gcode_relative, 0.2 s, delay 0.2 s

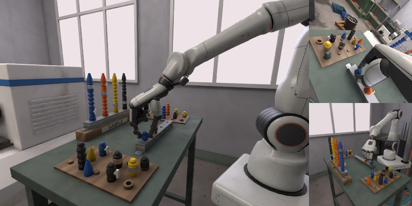R 415 278 880, 0 0 -100, 61 80 0, 9, tips 21 45 176, 22 86 178, 10 63 89, -14 60 80, -31 60 72. Base. Camera -11 609 1108, 73 -65 -20, -66 -75 1

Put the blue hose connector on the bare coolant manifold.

G91 G1 X0.0 Y0.0 Z0.0 A0.0 B0.0 C0.0 S0.0
M100 (thumb) -1.4 -10.6 3.2
M100 (index) -2.5 11.3 3.2
M100 (middle) 0.1 0.0 2.1
M100 (ring) 0.3 -1.4 1.2
M100 (little) -0.9 0.7 0.3
